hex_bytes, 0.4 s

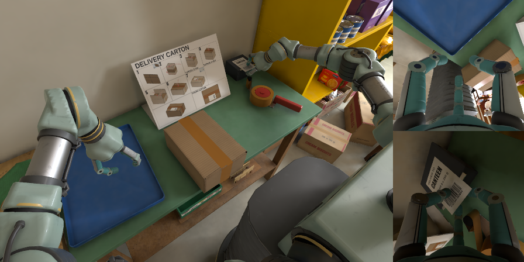R 274 657 950, -33 77 55, 40 64 -66, 36, tips 0 -25 147, 23 13 147, -22 13 146. L -216 510 306, 14 98 10, -28 -6 96, 50, tips 0 32 147, 29 -16 147, -29 -16 147. Base. Camera 733, -1 78 63, 100 2 0

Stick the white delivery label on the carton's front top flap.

7FF7DF7E87FA7EC7EED838008518007C77D58018397E2801800800800800800800A6A800800800800800800800800800800800800
